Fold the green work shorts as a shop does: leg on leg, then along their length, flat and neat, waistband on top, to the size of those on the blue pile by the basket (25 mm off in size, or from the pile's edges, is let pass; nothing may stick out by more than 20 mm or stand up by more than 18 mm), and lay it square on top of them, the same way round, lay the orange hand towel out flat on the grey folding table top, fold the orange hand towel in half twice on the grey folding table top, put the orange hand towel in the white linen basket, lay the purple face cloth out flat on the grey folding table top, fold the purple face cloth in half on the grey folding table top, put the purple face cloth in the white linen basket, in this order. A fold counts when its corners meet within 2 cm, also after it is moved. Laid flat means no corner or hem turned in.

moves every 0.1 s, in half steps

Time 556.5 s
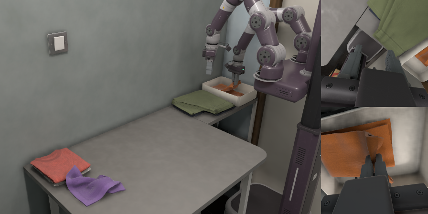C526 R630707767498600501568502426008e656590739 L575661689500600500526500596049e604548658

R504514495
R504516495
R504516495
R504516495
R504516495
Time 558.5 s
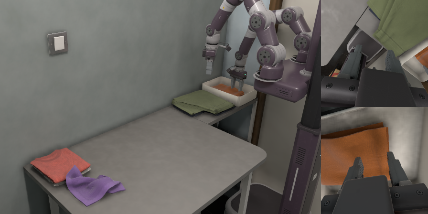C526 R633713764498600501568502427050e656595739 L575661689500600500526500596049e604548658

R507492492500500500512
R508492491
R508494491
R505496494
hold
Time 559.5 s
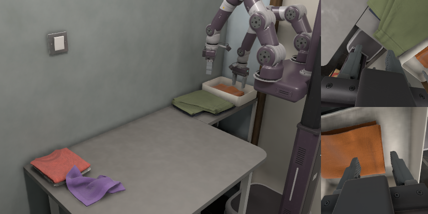C526 R635705761498600501568502427062e658588737 L575661689500600500526500596049e604548658

R506436487
R506438487
R505450488
R504464493
R504480495
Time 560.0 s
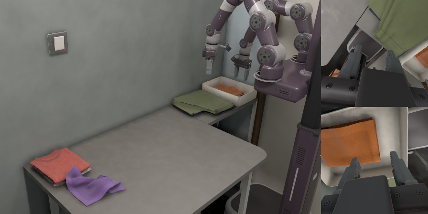C526 R636692758498600502568502427062e662576732 L575661689500600500526500596049e604548658

hold
hold
hold
B498500500
B490500500
B478500500
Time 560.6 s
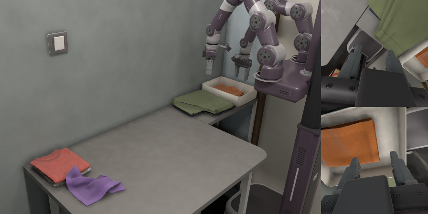C526 R637692758499600501568502426062e663575730 L575661689500600499526501596049e605548656

B467500500
R507494492 B457501501
B449501501
B441500500
B437500500
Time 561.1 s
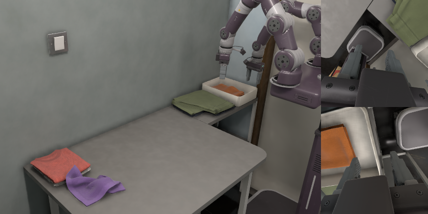C526 R654692740498600501568502427062e680575713 L593660670500600500526500597049e622547639

B434501501
B433501501
B434500500
B438500500
B443501501
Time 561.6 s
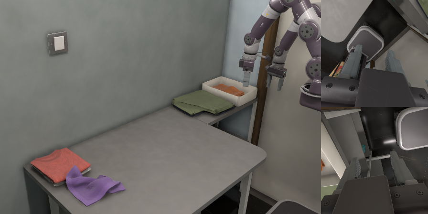C526 R678692715498600501568502427062e704575688 L617660645500600500526500597049e646548614

B450501501
B459500500
B469500500
B480500500
B491501500
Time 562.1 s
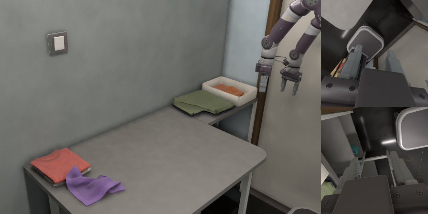C526 R693692700498600502568502427062e718575674 L632660630500600500526500597049e660548600

B499504500
B502511501
B502520502
B502530502
B503538502
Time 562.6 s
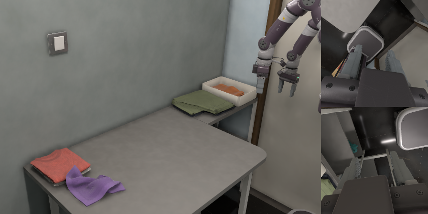C526 R686692696498600501568502427062e712575668 L625661626500600499525501597049e654548594

B503546503
B504552504
B505558504
B505562504
B505566504
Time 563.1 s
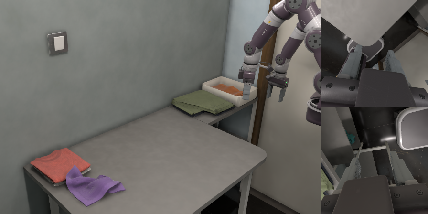C526 R663692676498600501569502428062e689575649 L603661605500600499524501597049e632548574

B505569504
B505571504
B505571505
B505569505
B505567504
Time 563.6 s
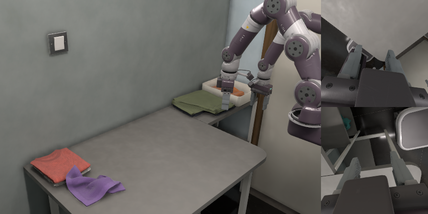C526 R633692649498600501571502429062e660575624 L574661578500600500522500597049e604548548

B505564504
B505560504
B505554504
B504548503
B503541503
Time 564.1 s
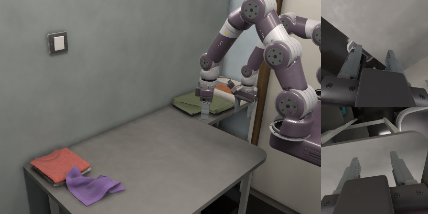C526 R608692627499600501572502430062e636575602 L550661555500600500521500598049e581548526

B502533502
B502525501
B501516501
B501507501
B502506501
